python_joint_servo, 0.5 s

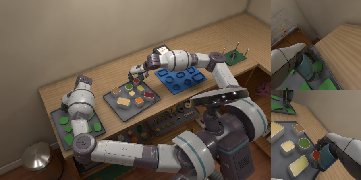R joints 121 32 -77 104 63 -73 43, 784 38 47, 0 -1 -100, 87 50 0, 36, tips 21 30 153, 34 85 154, 9 87 154. L joints 134 56 -98 85 59 -100 106, 842 519 24, 0 0 -100, -18 -98 0, 43, tips 22 -24 153, 34 -89 155, 9 -87 155. Torso joints 276. Base. Camera -148 640 1248, 55 -35 -76, -55 -84 -1
right.servo_j([2.108, 0.560, -1.350, 1.819, 1.100, -1.274, 0.748])
right.gripper.move(0.036)
right.move_thumb(0.021, 0.030, 0.153)
right.move_index(0.034, 0.085, 0.154)
right.move_middle(0.009, 0.087, 0.154)
left.servo_j([2.332, 0.974, -1.711, 1.475, 1.030, -1.739, 1.845])
left.gripper.move(0.043)
left.move_thumb(0.022, -0.024, 0.153)
left.move_index(0.034, -0.089, 0.155)
left.move_middle(0.009, -0.087, 0.155)
torso.move(0.276)
base.move(0.000, 0.000, 0.000)

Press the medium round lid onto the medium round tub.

right.servo_j([2.179, 0.604, -1.295, 1.849, 1.204, -1.335, 0.709])
right.gripper.move(0.020)
right.move_thumb(0.024, 0.062, 0.143)
right.move_index(0.032, 0.070, 0.150)
right.move_middle(0.008, 0.071, 0.149)
left.servo_j([2.439, 0.983, -1.693, 1.540, 1.061, -1.786, 1.728])
left.gripper.move(0.028)
left.move_thumb(0.022, -0.032, 0.152)
left.move_index(0.033, -0.086, 0.154)
left.move_middle(0.009, -0.083, 0.154)
torso.move(0.274)
